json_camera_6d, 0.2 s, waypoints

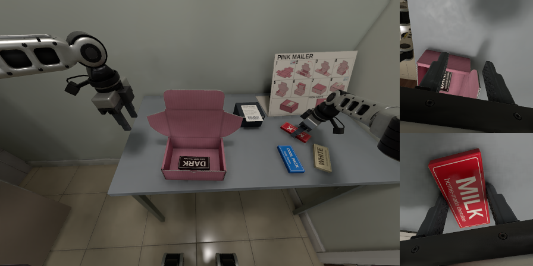R 465 -7 671, -14 51 85, -78 47 -41, 55. L -227 -41 458, 7 66 74, 2 -75 66, 50. Base. Head 0 49. Camera 515, 0 -66 -75
{"right": {"position": [0.465, -0.007, 0.671], "rotation": [0.604, 0.721, -0.339, -0.785, 0.465, -0.409], "gripper": 0.055}, "left": {"position": [-0.227, -0.041, 0.458], "rotation": [-0.997, 0.031, 0.068, 0.022, -0.748, 0.664], "gripper": 0.050}, "base": [0.000, 0.000, 0.000], "head": [0.001, 0.849]}

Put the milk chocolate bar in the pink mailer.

{"right": {"position": [0.465, -0.025, 0.652], "rotation": [0.604, 0.722, -0.339, -0.785, 0.466, -0.407], "gripper": 0.052}, "left": {"position": [-0.227, -0.041, 0.458], "rotation": [-0.997, 0.031, 0.068, 0.022, -0.748, 0.664], "gripper": 0.050}, "base": [0.000, 0.000, 0.000], "head": [0.001, 0.849]}
